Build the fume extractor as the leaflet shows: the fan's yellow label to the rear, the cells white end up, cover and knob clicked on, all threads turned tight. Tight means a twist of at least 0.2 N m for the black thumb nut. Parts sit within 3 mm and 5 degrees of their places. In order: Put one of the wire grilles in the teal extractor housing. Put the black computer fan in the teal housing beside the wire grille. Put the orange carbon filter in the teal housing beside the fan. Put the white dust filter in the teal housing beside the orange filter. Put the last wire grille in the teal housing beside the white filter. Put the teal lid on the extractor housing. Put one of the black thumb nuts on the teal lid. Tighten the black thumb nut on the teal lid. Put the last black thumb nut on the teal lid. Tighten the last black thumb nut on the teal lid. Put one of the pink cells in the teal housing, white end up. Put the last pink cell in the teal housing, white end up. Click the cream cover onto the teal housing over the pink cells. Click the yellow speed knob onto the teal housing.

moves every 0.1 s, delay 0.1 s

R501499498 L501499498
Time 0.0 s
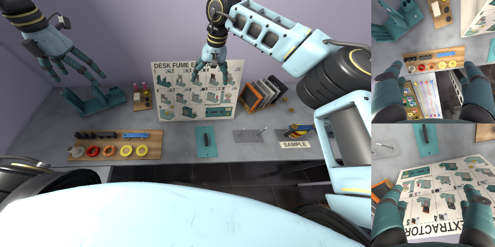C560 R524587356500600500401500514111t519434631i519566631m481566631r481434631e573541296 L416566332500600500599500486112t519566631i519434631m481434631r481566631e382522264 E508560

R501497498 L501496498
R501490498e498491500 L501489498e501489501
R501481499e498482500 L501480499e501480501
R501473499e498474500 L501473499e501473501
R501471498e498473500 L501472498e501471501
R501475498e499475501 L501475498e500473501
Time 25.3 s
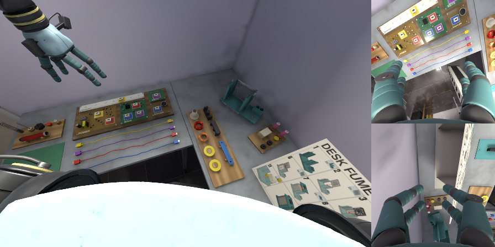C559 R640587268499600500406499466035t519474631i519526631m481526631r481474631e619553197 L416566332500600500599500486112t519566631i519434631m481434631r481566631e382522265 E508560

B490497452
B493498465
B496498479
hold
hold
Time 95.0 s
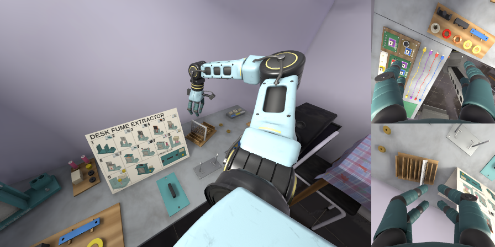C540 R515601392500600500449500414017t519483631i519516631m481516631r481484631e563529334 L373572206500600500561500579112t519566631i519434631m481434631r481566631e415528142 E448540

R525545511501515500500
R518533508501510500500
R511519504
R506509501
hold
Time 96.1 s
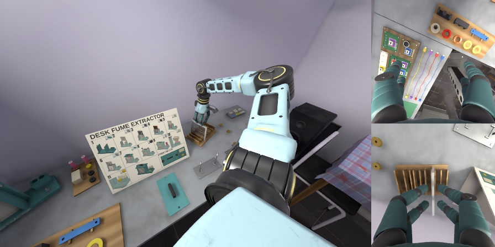C540 R524620397500600500434500425017t519483631i519516631m481516631r481484631e565538337 L373572206500600500561500579112t519566631i519434631m481434631r481566631e415528142 E448540

R501513499
Rt500505500i500495500m500494500r500505500
Rt500505500i500495500m500494500r500505500
Rt500505500i500495500m500495500r500505500
Rt500505500i500495500m500494500r500505500
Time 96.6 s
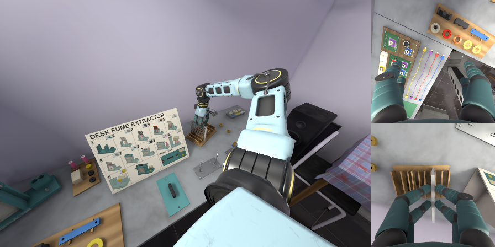C540 R524624397501600500434501425004t519490631i519511631m481510631r481489631e564541338 L373572206500600500561500579112t519566631i519434631m481434631r481566631e415528142 E448540

Rt500502499i500496498m500495498r500504498
Rt500508496i500487494m500486493r500513494
Rt500513492i500479488m500478487r500521488
Rt500515492i500477487m500476486r500524487
hold
Rr500523487
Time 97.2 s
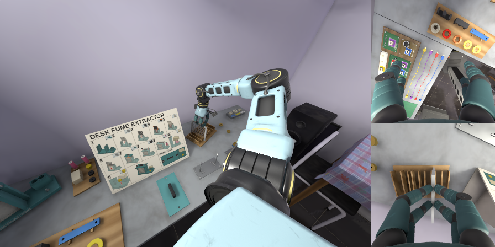C540 R524625397501600500434501425000t519492630i519508631m481507631r481491631e564541338 L373572206500600500561500579112t519566631i519434631m481434631r481566631e415528142 E448540

hold
R500499499
hold
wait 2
R501489498
R501477498500500501500
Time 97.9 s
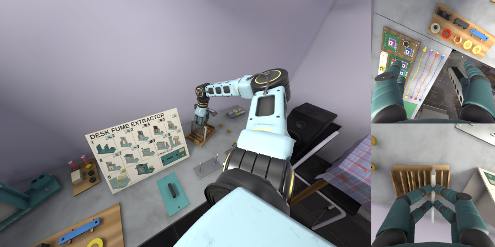C540 R524624397501600500434501425000t519492630i519508631m481507631r481491631e564541338 L373572206500600500561500579112t519566631i519434631m481434631r481566631e415528142 E448540

R500460498
R499447498
R496436496
R492430494
R486428491
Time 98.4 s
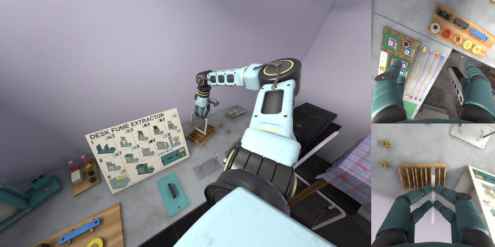C540 R523609397500600500434500425000t519492630i519508631m481507631r481491631e565533335 L373572206500600500561500579112t519566631i519434631m481434631r481566631e415528142 E448540

R482428489
R477429487
R473431485
R470433484
R468435483
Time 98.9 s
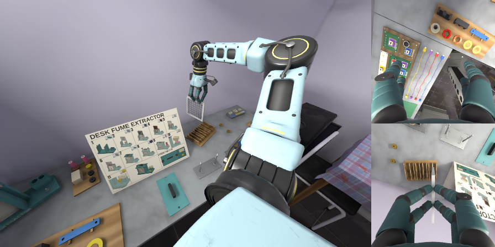C540 R514577392500600501434500425000t519492630i519508631m481507631r481491631e561521331 L373572206500600500561500579112t519566631i519434631m481434631r481566631e415528142 E448540

R470440484
R473448485
R479459488
R485471491
R492483495
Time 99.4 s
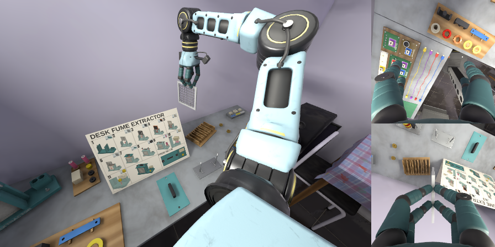C540 R503555387500600500434500425000t519492630i519508631m481507631r481491631e552512328 L373573206500600500561500579112t519566631i519434631m481434631r481566631e415528142 E448540

hold
R500497499
hold
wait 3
B500500504
B501500512
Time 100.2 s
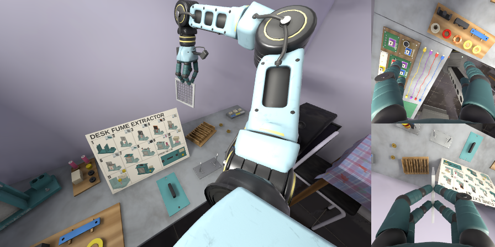C540 R502552386500600500434500425000t519492630i519508631m481507631r481491631e550510327 L373573206500600500561500579112t519566631i519434631m481434631r481566631e415528142 E448540

B502500521
B503499529
Rt500513494 B504499537
B504500545
B505500553
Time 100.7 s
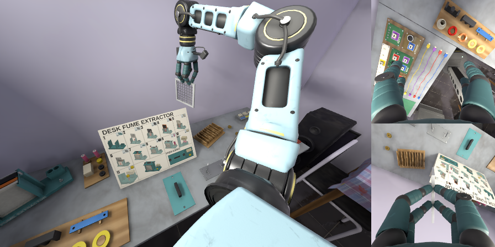C540 R501552386500600500434500425000t519492630i519508631m481507631r481491631e548510328 L373573206500600500561500579112t519566631i519434631m481434631r481566631e416528141 E448540

B505499559
B506499565
B507500569
B507500574
B507499577
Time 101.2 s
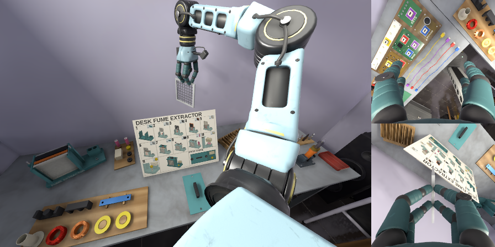C540 R502552386500600500434500425000t519492630i519508631m481507631r481491631e549510327 L373572206500600500561500579112t519566631i519434631m481434631r481566631e415528142 E448540

B507499580
B508499582
B508500583
B508500583
B507499581
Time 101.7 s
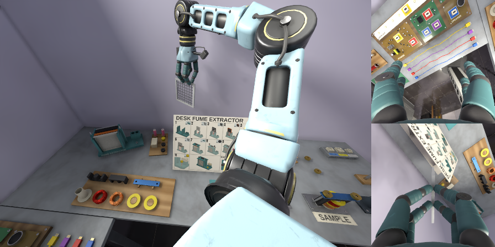C540 R502552386500600500434500425000t519492630i519508631m481507631r481491631e546510329 L373572206500600500561500579112t519566631i519434631m481434631r481566631e417528139 E448540

B507499579
B507499577
B507500573
B506500568
B506499563
